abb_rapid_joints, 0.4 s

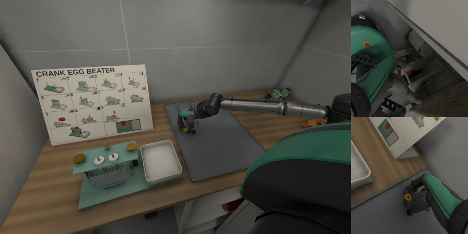R joints 35 85 -51 111 63 -38 24, 468 -370 880, 0 -1 -100, 98 18 0, 17, tips 15 27 124, 24 58 126, 7 61 125, -10 40 66, -21 39 59. L joints -23 17 16 81 94 -74 60, 275 231 694, 37 -91 18, -12 15 98, 96, tips 15 12 123, 21 -106 124, 4 -106 125, -13 -107 122, -28 -104 102. Torso joints 287. Base. Head -34 36. Camera 108 -48 1352, 62 -45 -64, -56 -83 5
T_ROB_R: MoveAbsJ [35.1,85.2,-50.6,110.5,63.3,-37.7,23.8], vmax, fine, tool0;
T_ROB_R: g_MoveTo 17.4;
T_ROB_R: Set_thumb [15.3,27.0,124.4];
T_ROB_R: Set_index [24.4,57.8,125.7];
T_ROB_R: Set_middle [6.7,61.1,125.2];
T_ROB_R: Set_ring [-9.6,39.9,65.8];
T_ROB_R: Set_little [-21.4,38.9,59.1];
T_ROB_L: MoveAbsJ [-23.2,16.8,15.6,81.2,94.0,-73.9,60.3], vmax, fine, tool0;
T_ROB_L: g_MoveTo 96.0;
T_ROB_L: Set_thumb [15.1,12.0,123.1];
T_ROB_L: Set_index [21.1,-105.7,124.2];
T_ROB_L: Set_middle [4.0,-106.2,125.3];
T_ROB_L: Set_ring [-12.5,-106.9,121.5];
T_ROB_L: Set_little [-28.1,-104.4,102.2];
Set_torso [287.3];
Set_base [0.0,0.0,0.0];
Set_head [-33.9,36.1];

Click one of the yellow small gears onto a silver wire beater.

T_ROB_R: MoveAbsJ [38.1,87.1,-47.6,115.0,68.9,-43.5,20.6], vmax, fine, tool0;
T_ROB_R: g_MoveTo 0.4;
T_ROB_R: Set_thumb [17.0,47.8,118.3];
T_ROB_R: Set_index [22.4,50.7,122.5];
T_ROB_R: Set_middle [5.4,50.0,121.8];
T_ROB_R: Set_ring [-9.6,39.9,62.8];
T_ROB_R: Set_little [-20.9,39.4,56.6];
T_ROB_L: MoveAbsJ [-23.2,16.8,15.6,81.2,94.0,-74.0,60.3], vmax, fine, tool0;
Set_base [-0.2,0.0,0.0];
